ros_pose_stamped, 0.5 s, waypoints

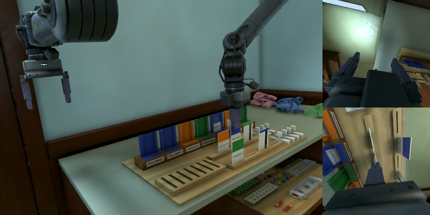R 293 -272 100, 0 0 -100, -100 0 0, 1. L 526 277 259, 0 0 -100, 0 -100 0, 94. Base. Camera -225 380 349, 82 -54 -20, -56 -82 -9
right_pose: {position: {x: 0.2933, y: -0.2719, z: 0.0997}, orientation: {x: -0.707, y: 0.707, z: 0.000, w: 0.000}}
right_gripper: {position: 0.0008}
left_pose: {position: {x: 0.5257, y: 0.2768, z: 0.2594}, orientation: {x: -1.000, y: 0.000, z: 0.000, w: 0.000}}
left_gripper: {position: 0.0940}
base: {forward: 0.0000, left: 0.0000, turn_left: 0.000}

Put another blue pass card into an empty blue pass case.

right_pose: {position: {x: 0.2987, y: -0.2629, z: 0.2028}, orientation: {x: -0.707, y: 0.707, z: 0.000, w: 0.000}}
right_gripper: {position: 0.0000}
left_pose: {position: {x: 0.5257, y: 0.2766, z: 0.2594}, orientation: {x: -1.000, y: 0.000, z: 0.000, w: 0.000}}
base: {forward: 0.0000, left: 0.0001, turn_left: 0.000}
